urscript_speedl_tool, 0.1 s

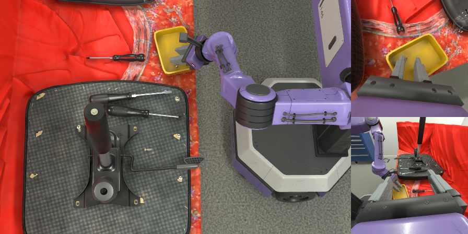R 24 1279 991, -8 26 -96, -98 -20 2, 94. L 84 1561 818, -57 78 27, 42 0 91, 27. Camera 1609, 5 93 36, 100 -5 0

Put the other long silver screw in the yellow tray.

speedl(in_tool([0.000, 0.000, 0.000, 0.00, 0.00, 0.00]), a=5) # right
rq_move(0) # right
speedl(in_tool([0.123, -0.101, -0.077, 0.11, 0.00, -0.13]), a=5) # left
rq_move(181) # left
